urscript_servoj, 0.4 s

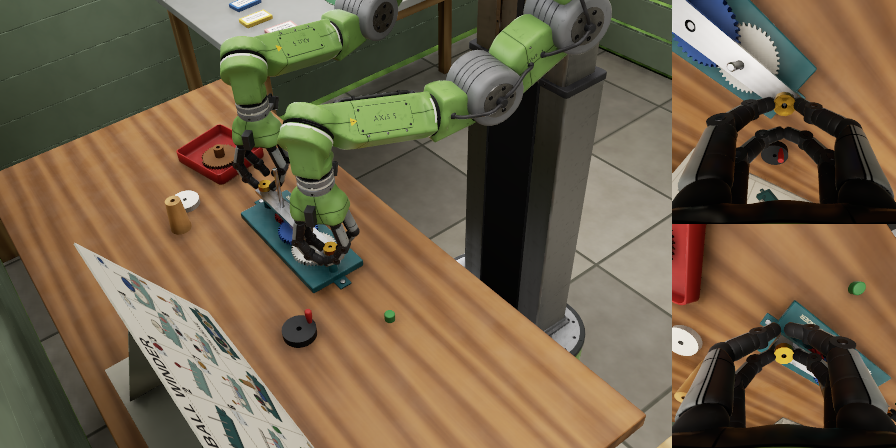R joints -12 -20 67 56 134 129 17, 468 -118 923, 0 0 -100, -63 78 0, 3, tips 18 -11 144, 18 8 143, -18 17 146, -18 -18 146. L joints -9 -13 63 53 46 -129 5, 494 132 923, 0 0 -100, -63 78 0, 18, tips 19 17 146, 18 -17 146, -18 -5 142, -18 6 142. Torso joints 803. Base. Camera 903 921 1780, -36 -65 -67, -83 56 -10
servoj([-0.2010, -0.3577, 1.1687, 0.9847, 2.3370, 2.2465, 0.2892]) # right
rq_move(250) # right
set_thumb([0.018, -0.011, 0.144]) # right
set_index([0.018, 0.008, 0.143]) # right
set_middle([-0.018, 0.017, 0.146]) # right
set_ring([-0.018, -0.018, 0.146]) # right
servoj([-0.1597, -0.2335, 1.0938, 0.9321, 0.8066, -2.2489, 0.0799]) # left
rq_move(218) # left
set_thumb([0.019, 0.017, 0.146]) # left
set_index([0.018, -0.017, 0.146]) # left
set_middle([-0.018, -0.005, 0.142]) # left
set_ring([-0.018, 0.006, 0.142]) # left
set_torso([0.803])
set_base([0.000, 0.000, 0.0000])

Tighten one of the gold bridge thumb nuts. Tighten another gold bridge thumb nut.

servoj([-0.2382, -0.2875, 1.0149, 1.1207, 2.2712, 2.3491, 1.1664]) # right
rq_move(255) # right
set_thumb([0.018, -0.013, 0.145]) # right
set_index([0.018, 0.011, 0.144]) # right
set_middle([-0.018, 0.009, 0.144]) # right
set_ring([-0.018, -0.010, 0.144]) # right
servoj([-0.1986, -0.1640, 0.9748, 1.0144, 0.8387, -2.3044, -0.7578]) # left
rq_move(248) # left
set_thumb([0.019, 0.001, 0.139]) # left
set_index([0.018, 0.005, 0.136]) # left
set_middle([-0.018, 0.006, 0.137]) # left
set_ring([-0.018, -0.004, 0.136]) # left
set_base([0.000, 0.000, -0.0004])
